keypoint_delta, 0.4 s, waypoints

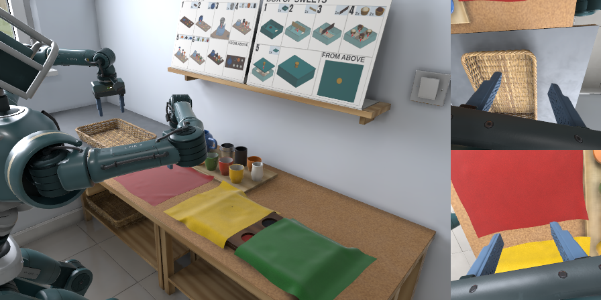R -152 519 1096, -6 100 7, 70 -1 71, 71. L -435 407 1308, -5 98 18, -88 4 -48, 70. Base. Camera 631, 0 40 92, 100 -1 0

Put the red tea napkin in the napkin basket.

R501513501507500508489501489 L554568485532502463495505472 B500500500
